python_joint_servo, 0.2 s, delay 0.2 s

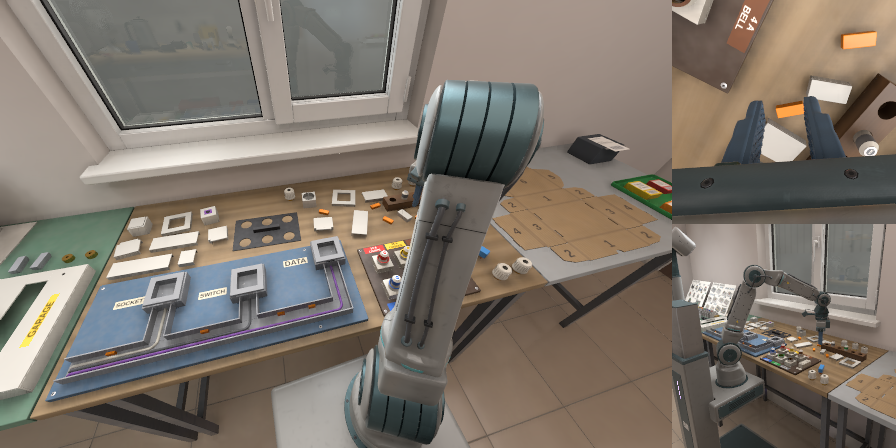R joints 30 17 -8 100 2 64 20, 441 -283 89, -1 1 -100, 85 52 -1, 31. Torso joints 354. Base. Camera 1 124 549, 68 -22 -70, -31 -95 0
arm.servo_j([0.529, 0.301, -0.134, 1.741, 0.042, 1.113, 0.348])
arm.gripper.move(0.031)
torso.move(0.354)
base.move(0.000, 0.000, 0.000)

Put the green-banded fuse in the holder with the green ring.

arm.servo_j([0.597, 0.545, -0.095, 1.362, 0.049, 1.241, 0.330])
